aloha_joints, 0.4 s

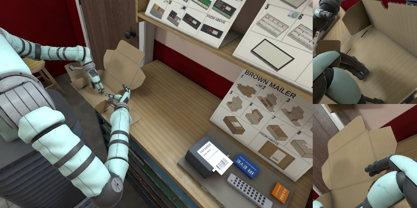R joints 9 56 -38 122 115 -3 14, 380 -100 953, 1 99 -15, 100 -1 3, 81, tips 13 -10 103, 17 88 104, 4 90 105. L joints 34 40 -44 116 90 -80 -5, 355 59 866, 0 -3 -100, -4 100 -3, 48, tips 13 -9 105, 18 -70 105, 3 -70 105. Torso joints 278. Base. Camera 47 -661 1536, 52 45 -72, 71 -70 7
[0.596, 0.695, -0.763, 2.018, 1.577, -1.403, -0.095, 0.60, 0.013, -0.009, 0.105, 0.018, -0.070, 0.105, 0.003, -0.070, 0.105, 0.157, 0.975, -0.662, 2.130, 2.002, -0.047, 0.241, 1.00, 0.013, -0.010, 0.103, 0.017, 0.088, 0.104, 0.004, 0.090, 0.105, 0.278, 0.000, 0.000, 0.000]

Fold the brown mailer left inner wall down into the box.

[0.568, 0.686, -0.753, 1.994, 1.576, -1.373, -0.156, 0.41, 0.009, -0.013, 0.104, 0.018, -0.069, 0.105, 0.003, -0.070, 0.105, 0.198, 0.915, -0.687, 2.089, 1.987, -0.035, 0.239, 1.00, 0.013, -0.011, 0.104, 0.017, 0.089, 0.105, 0.004, 0.090, 0.105, 0.277, 0.000, 0.000, 0.000]
